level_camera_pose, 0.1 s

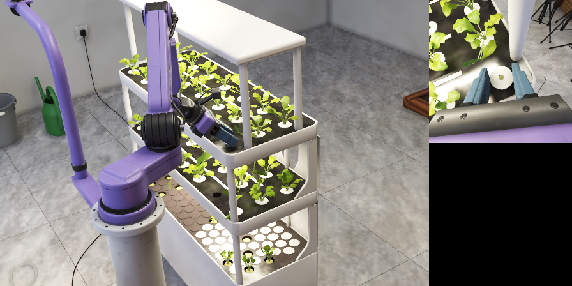R -27 873 1589, 68 71 18, 26 0 -97, 41. Camera 898, -4 49 87, 100 8 0
R493718647568571518526500403041

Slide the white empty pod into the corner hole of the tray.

R493720647568571518526500403056
